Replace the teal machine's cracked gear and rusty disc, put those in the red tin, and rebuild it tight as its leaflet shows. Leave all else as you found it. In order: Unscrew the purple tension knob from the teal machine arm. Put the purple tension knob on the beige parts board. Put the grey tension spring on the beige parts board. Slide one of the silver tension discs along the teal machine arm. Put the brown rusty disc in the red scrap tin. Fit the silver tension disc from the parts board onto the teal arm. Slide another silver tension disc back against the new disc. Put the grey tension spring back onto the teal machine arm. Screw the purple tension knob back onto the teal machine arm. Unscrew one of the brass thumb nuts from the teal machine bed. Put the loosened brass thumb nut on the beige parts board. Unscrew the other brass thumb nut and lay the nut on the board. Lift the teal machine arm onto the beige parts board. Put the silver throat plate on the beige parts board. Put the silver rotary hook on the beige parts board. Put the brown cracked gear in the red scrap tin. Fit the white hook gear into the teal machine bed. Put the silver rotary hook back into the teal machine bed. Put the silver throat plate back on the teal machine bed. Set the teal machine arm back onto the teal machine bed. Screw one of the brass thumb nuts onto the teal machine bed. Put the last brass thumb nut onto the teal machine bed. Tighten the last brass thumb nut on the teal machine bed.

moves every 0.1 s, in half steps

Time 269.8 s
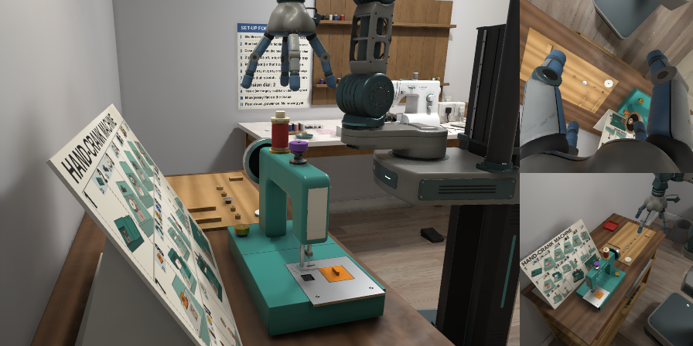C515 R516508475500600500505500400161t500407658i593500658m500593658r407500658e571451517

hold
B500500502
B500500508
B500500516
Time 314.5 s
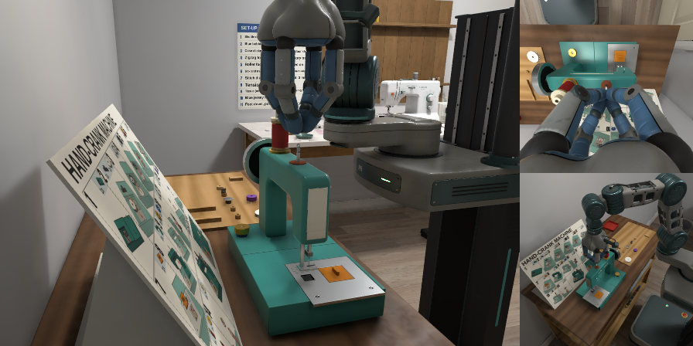C515 R513517385500600500451500413002t500490658i511500658m500510659r489500658e540446452

R504502486r514500492
R510504471
R510506460
R512508458
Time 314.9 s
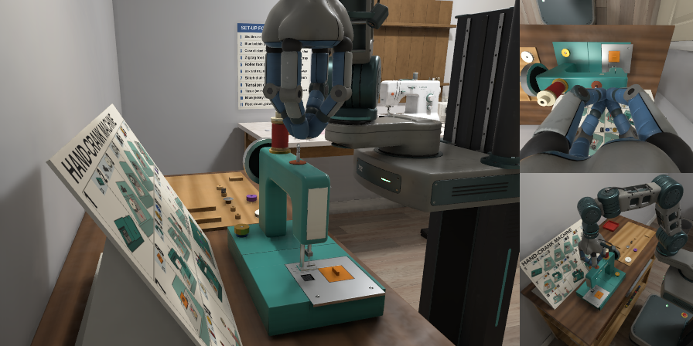C515 R515518379500600500451500413002t500490658i511500658m500510659r489500658e540448447

R510512465
R509522474
R504532486
R502536496
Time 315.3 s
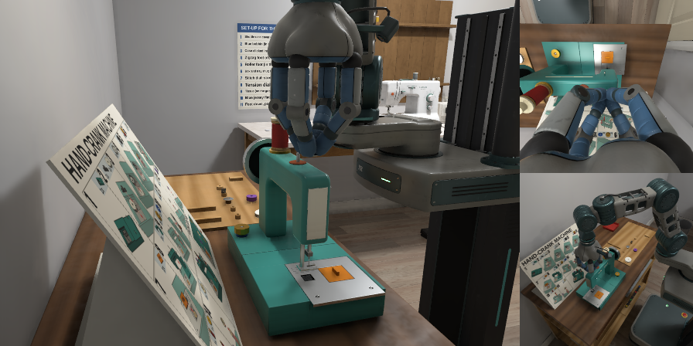C515 R516522374500600500451500413002t500490658i511500658m500510659r489500658e540449442

R500532500t500510494
R500522500
R500512500
hold
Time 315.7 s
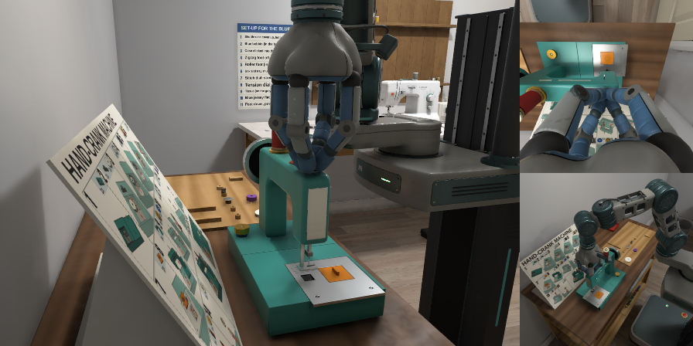C515 R516527374500600500451500413002t500490658i511500658m500510659r489500658e540450441

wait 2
Rt500508495i489500493m500487492r511500493
Rt500500498i498500497m500497496r502500497
Rt500490499i509500499m500509498r491500499
Rt500487500i512500500m500513499r488500500
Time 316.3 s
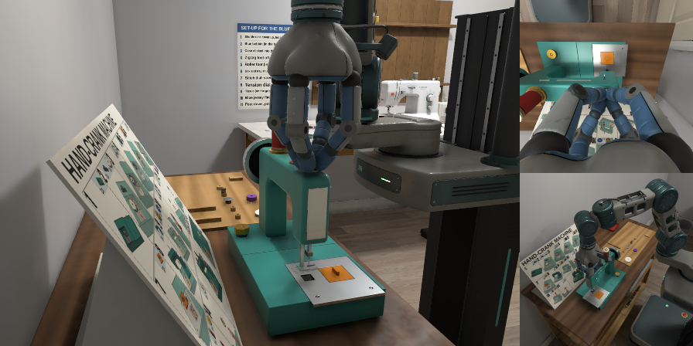C515 R516527374500600500451500413006t500487657i513500657m500512657r487500657e540450441

Ri511500501
hold
hold
hold
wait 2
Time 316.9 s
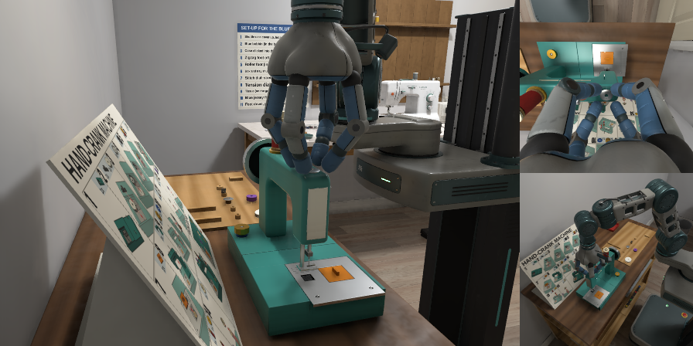C515 R516527374500600500451500413028t500477657i523500658m500524657r477500657e540450441

R500490500
R500474500
R500464506
R496464514
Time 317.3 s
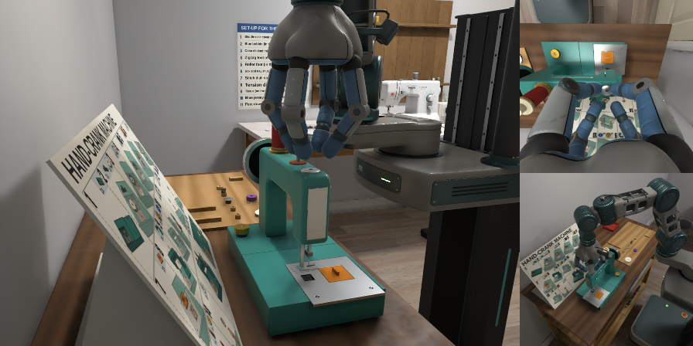C515 R516523375500600500451500413028t500476657i523500658m500524657r477500657e540449442

R492474525t500488500i512500500m500512500r488500500
R488486536t500486500i514500500m500514500r486500500
R486496543
R488500542
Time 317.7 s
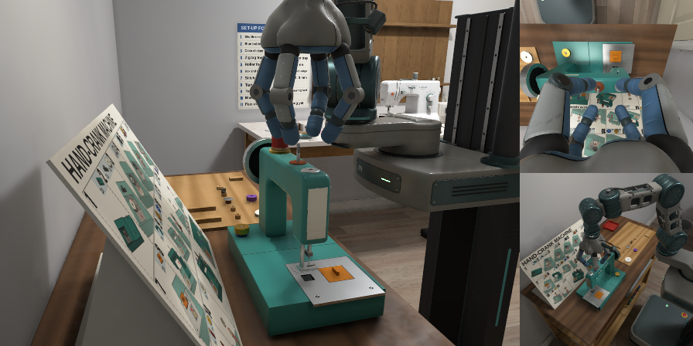C515 R514519383500600500451500413054t500463657i536500658m500536657r464500657e540447449

R492500531
R496500514
hold
hold
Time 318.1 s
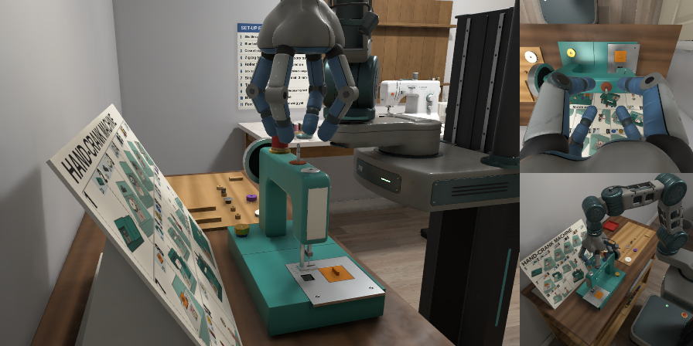C515 R513519385500600500451500413056t500463657i537500658m500537657r463500657e540446452

R500512500t500512500i487500500m500488500r512500500
R500524503
R500530503t500511500i492500500m500489500r511500500
R498528501t500503499i494500498m500495498r506500498
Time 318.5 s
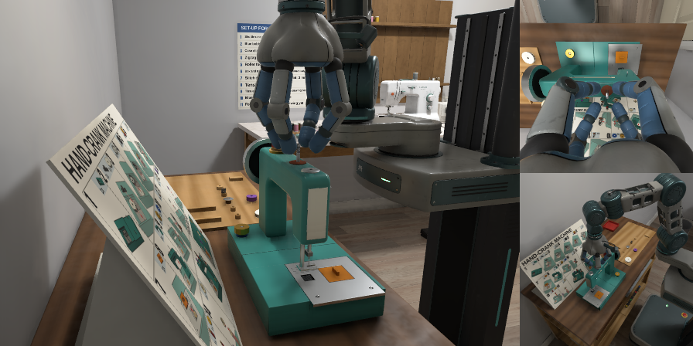C515 R513524386500600500451500413033t500475658i526500658m500526657r474500658e540447452

R500526500t500502500i498500500m500498500r502500500
R500520500
R501512502
hold
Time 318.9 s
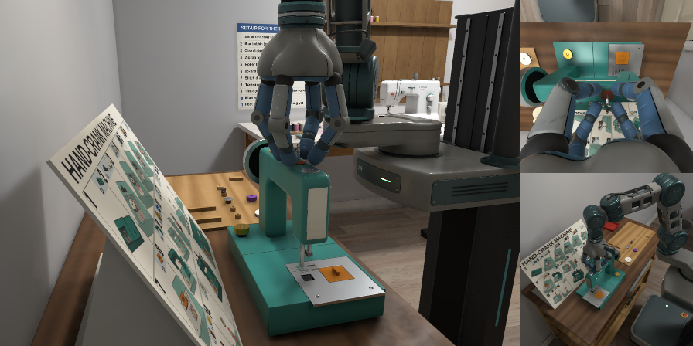C515 R513528386500600500451500413031t500476658i525500658m500525657r475500658e540447451

hold
Rt500505500i494500500m500495500r505500500
hold
Rt500505500i494500500m500495500r505500500
Rt500505500i494500500m500495500r505500500
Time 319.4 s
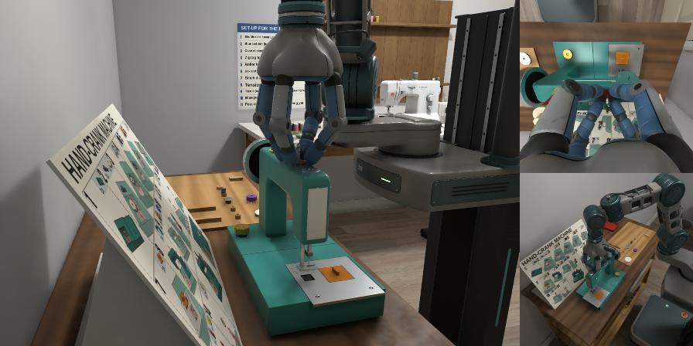C515 R513528386500600500451500413022t500480658i519500658m500521657r480500658e540447451

Rt500505500i494500500m500495500r505500500
Rt500505500i494500500m500495500r505500500
Rt500505500i494500500m500495500r505500500
Rt500505500i494500500m500495500r505500500
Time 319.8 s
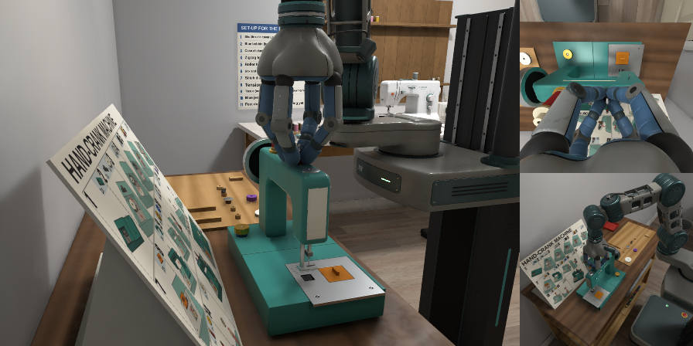C515 R513528386500600500451500413010t500486658i513500658m500515658r485500658e540447451

Rt500506500i494500500m500495500r505500500
Rt500506500i493500499m500495500r506500500
Rt500506499i498500498m500494499r506500499
Rt500504498i494500497m500497498r503500498
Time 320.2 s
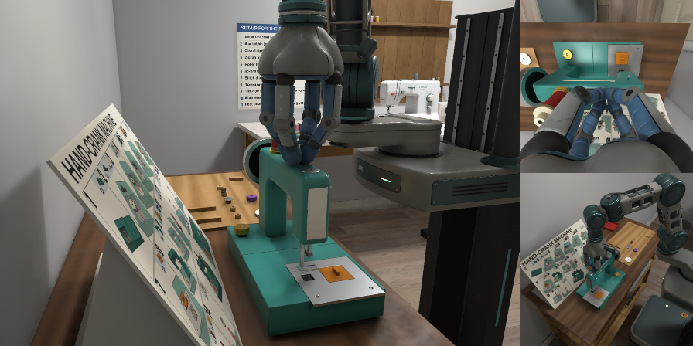C515 R513527386500600500451500413004t500490659i511500660m500513659r488500659e540447451

Rt500506496i490500495m500492496r508500495
Rt500509495i485500493m500488493r512500493
Rt500510494i484500491m500486492r514500492
Ri484500491
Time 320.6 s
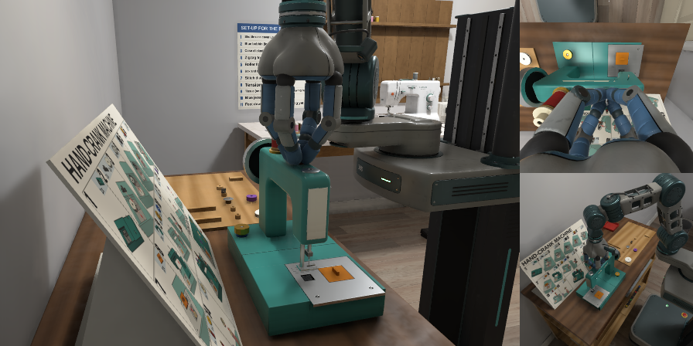C515 R513528386500600500451500413003t500491658i510500659m500512658r489500658e540447451

hold
hold
R497488500
R497474500
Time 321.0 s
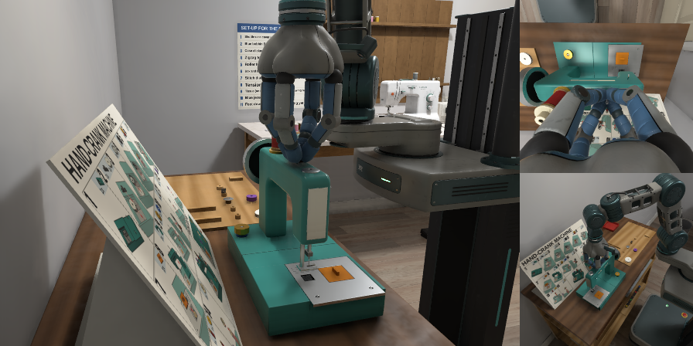C515 R513526386500600500451500413002t500491658i510500659m500512658r490500657e540447451

R497458500
R498450501
R497454500
R498466501
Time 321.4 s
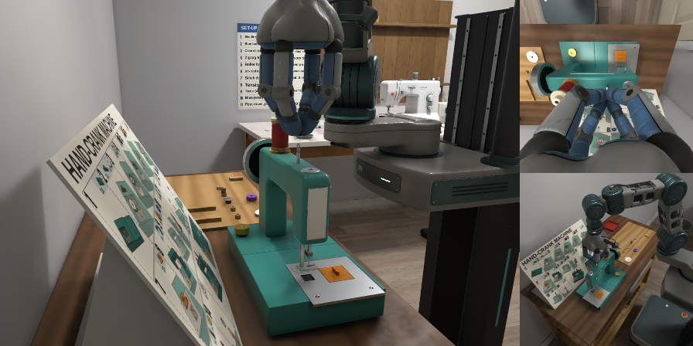C515 R513517386500600500451500413002t500491658i510500659m500512658r490500657e540446452

R500482500t500508496i486500493m500488494r511500494
Rt500507496i488500494m500490495r509500495
hold
hold
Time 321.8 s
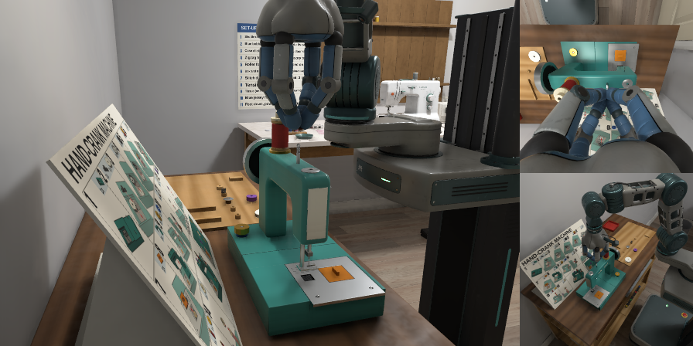C515 R513516386500600500451500413003t500490658i510500659m500512658r489500657e541446452

R496488498t500508496
R485476497
R453472498
R426476502500500503500
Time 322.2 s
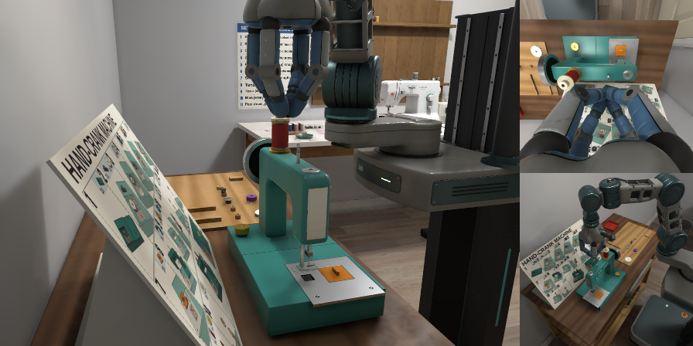C515 R506511386500600500451500413003t500490658i510500659m500512658r489500657e539447451

R414490523501500504500i487500493r510500495
R421506546501500504500t500509495i486500492m500488493r511500494
R429520568500500506500t500510495i485500491m500487493r513500493
R433530582i484500491
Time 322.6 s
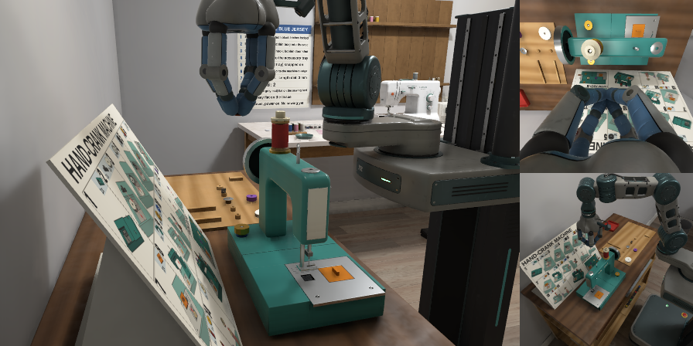C515 R490513396497600500451498413003t500490658i510500659m500512658r489500657e535447453

R439534589501500504500i485500492m500488493r512500494
R439534589501500504500i484500492m500487493r513500493
R439534589501500504500i485500492m500488493r512500493
R439532589500500506500i484500491m500487493r513500493
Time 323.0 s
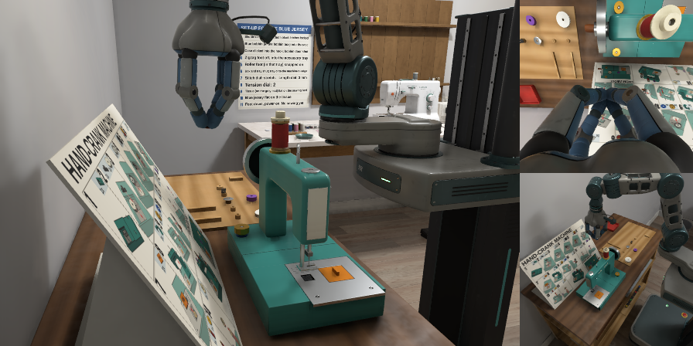C515 R477520415494600500451497413003t500490658i510500659m500512658r489500657e532446464

R437532587500500506500
R437532587501502504500
R437534587501502504500
R440534587501500504500
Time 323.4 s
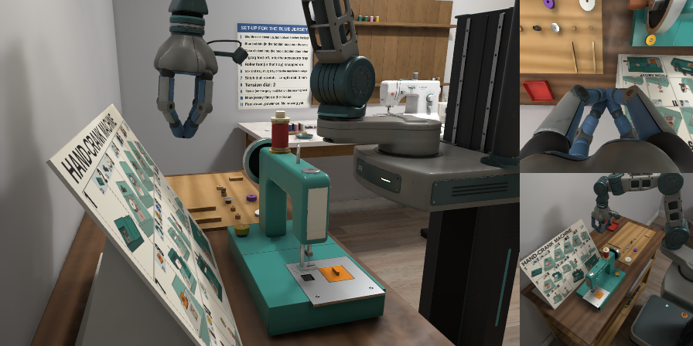C515 R463527434491600501451496413003t500490658i510500659m500512658r489500657e528447472

R439532589500500506500i485500492m500488493r512500494e474510540
R437534587500500506500i484500491m500487493r513500493
R437534587501500504500
R439532586501500504500
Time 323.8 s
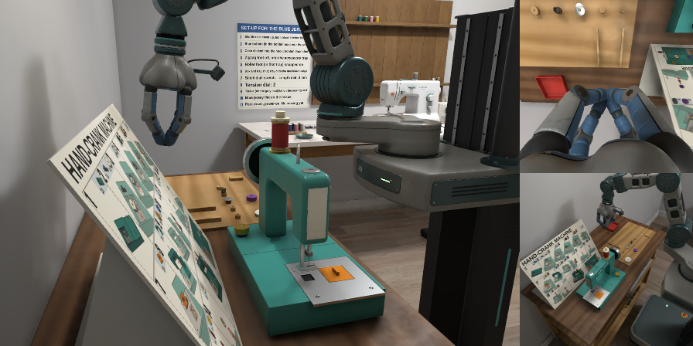C515 R450535452488599501451495413003t500490658i510500659m500512658r489500658e522449480

R439532586501500504500
R439534589500500506500
R439534589500500506500
R439532589
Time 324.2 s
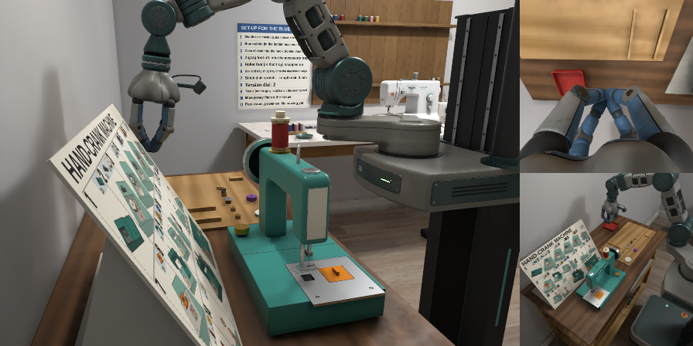C515 R437542471486599501452494413003t500490658i510500659m500512658r489500658e514453486

R437532587500500506500
R439534586501500507500
R440534587
R440534584501502504500
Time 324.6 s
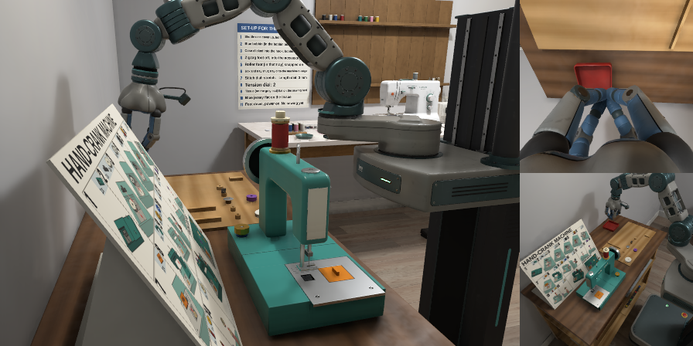C515 R425549490483599501452493413003t500490658i510500659m500512658r489500658e505460494

R450540571501502504500
R463544552
R479546528500500503500
R492544509500500503500t500509495i486500492m500488494r511500494
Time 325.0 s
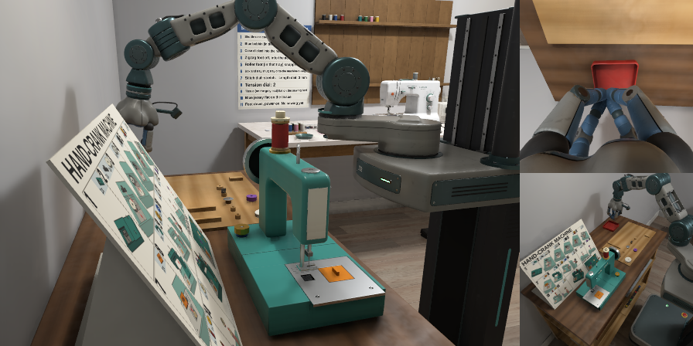C515 R418559500482598501451492413003t500490658i510500659m500512658r489500658e497468499

R500528500t500508496i487500493m500490495r510500495
Ri488500494
hold
hold
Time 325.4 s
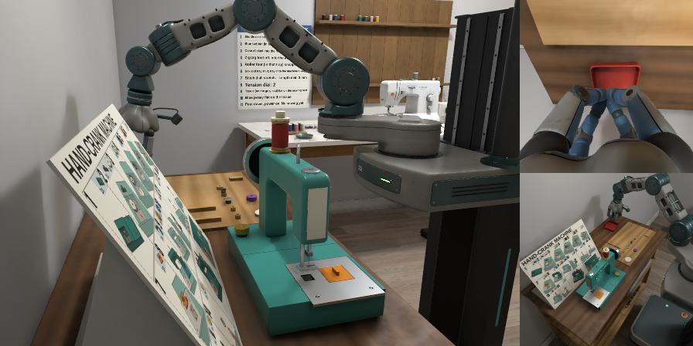C515 R418561500481598501452492413003t500490658i510500659m500512658r489500658e497469499

R500512497
R499526498
R499536498
R500538500
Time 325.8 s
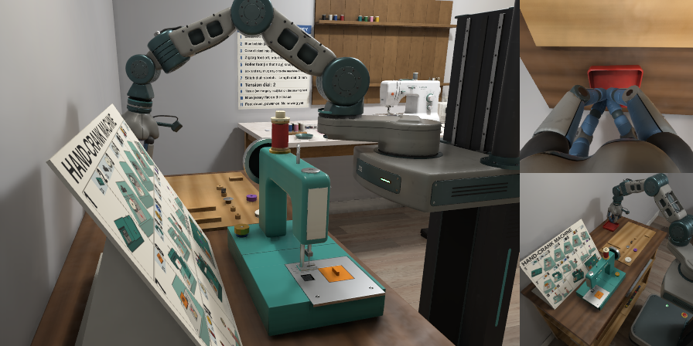C515 R418565499481598501452492413003t500490658i510500659m500512658r489500658e495471499

R502538499
R500534500
R500526500
R500518500
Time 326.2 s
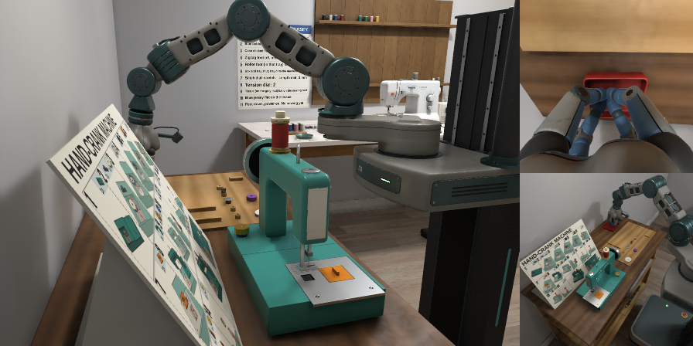C515 R418573499481598501452492413003t500490658i510500659m500512658r489500658e493474499

R500510500
hold
hold
hold
Rt500506497i490500495m500492496r507500496
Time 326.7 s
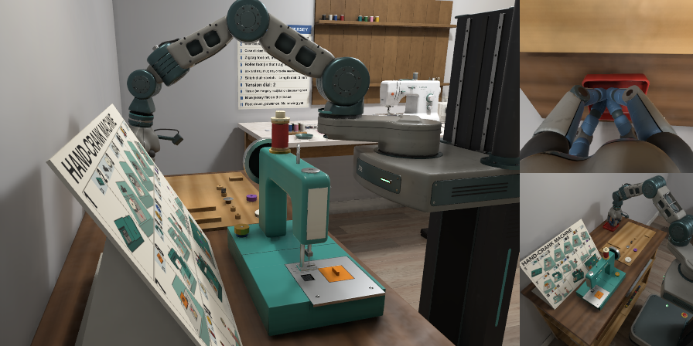C515 R418574499481598501452492413003t500490658i510500659m500512658r489500658e493474499

Rt500498498i500500497m500500498r499500498
Rt500489499i510500498m500509499r490500499
Rt500486500i514500499m500513500r487500500
hold
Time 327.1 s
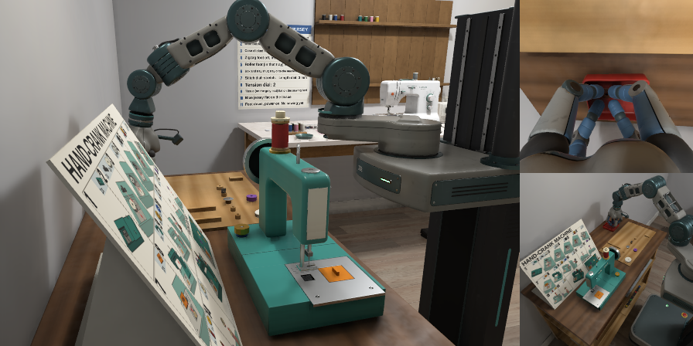C515 R418574499481598501452492413023t500479657i520500657m500520657r480500657e493474499

Ri507500500
Rt500498500
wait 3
R500490500
R500470500
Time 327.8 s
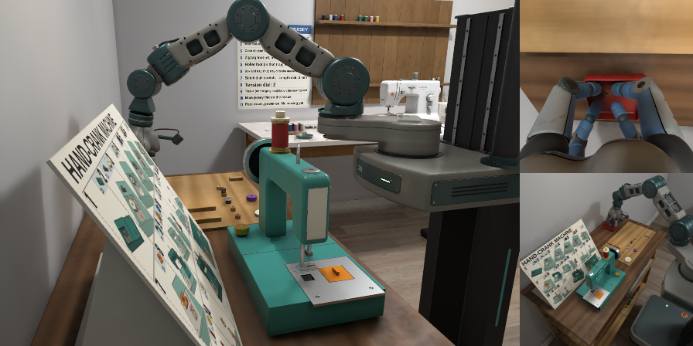C515 R418573499481598501452492413031t500475658i524500657m500525658r476500657e493474499

R502444499
R504418499
R516418494t500488500i512500500m500511500r488500500
R538440486499500496500t500487500i513500500m500513500r487500500e537460503
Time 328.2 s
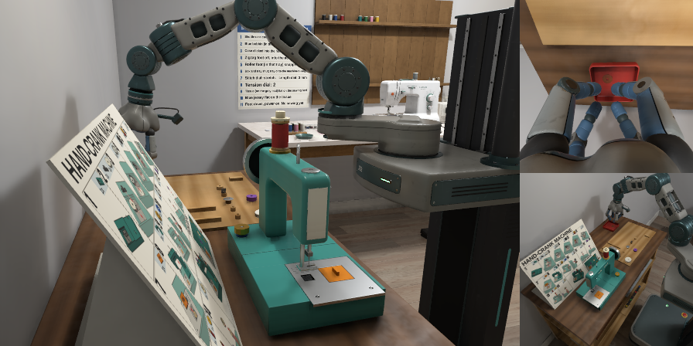C515 R419559499480598501452492413035t500473658i526500657m500526658r474500658e498467499

R564468477499500493500
R586486472501500492500
R599494466499500490500
R602496463499500490500
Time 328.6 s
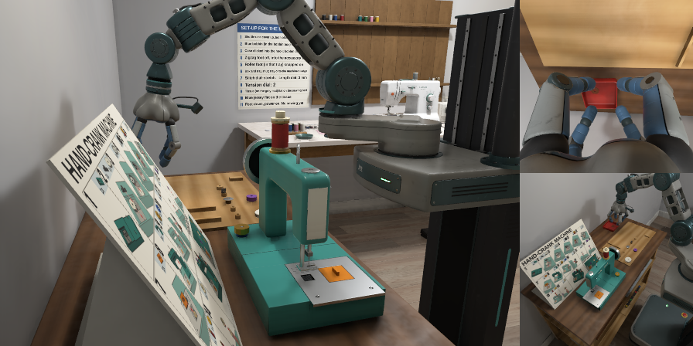C515 R436554493485599501451494413056t500463658i537500657m500537658r463500658e509457498

R602498466499500490500
R604498465500500487500
R602498463500500487500
R602498463498500488500
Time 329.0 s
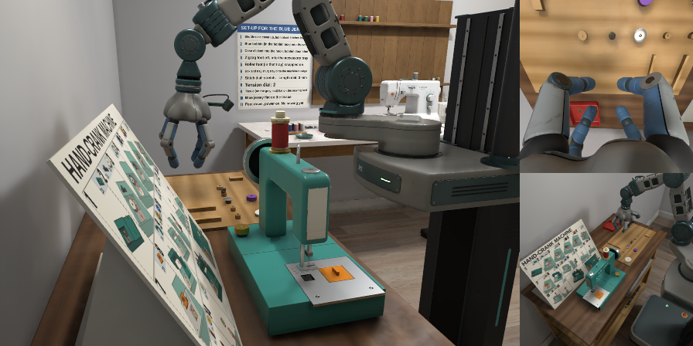C515 R457553485492600501451497413056t500462658i537500657m500538658r463500658e522449496

R601498464498500488500
R599500466499500490500
R582512470499498490500
R554532480
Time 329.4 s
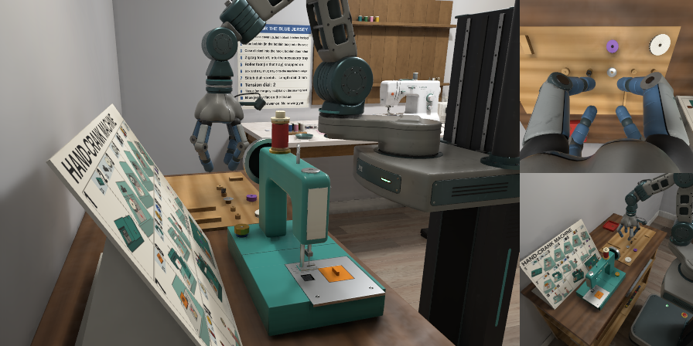C515 R478554478498600500451499413056t500462658i537500657m500538658r463500657e533445496

R526546491499500496500
R510550497
R503536497
R500516500
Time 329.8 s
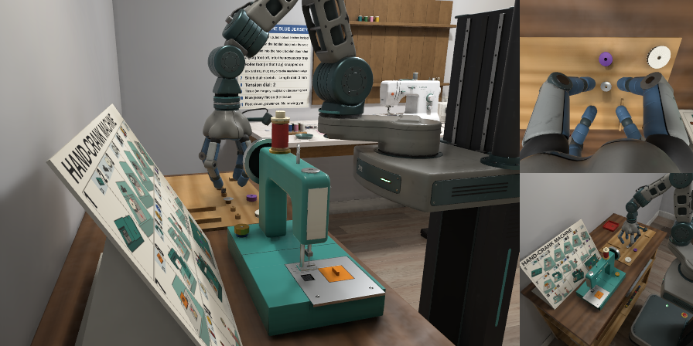C515 R481563477500600500451500413056t500462658i537500657m500538658r463500657e528446493

R500502500500500500500
hold
hold
R498512501t500512500i488500500m500487500r512500500
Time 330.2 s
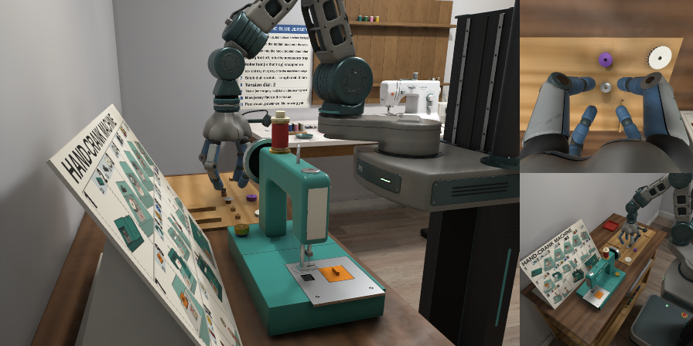C515 R481564477500600500451500413056t500462658i537500657m500538658r463500657e528446493

R500524503
R500530503t500508500i492500500m500491500r508500500
R500528500t500504498i494500498m500493497r506500498
R500526500t500502500i497500500m500498500r503500500
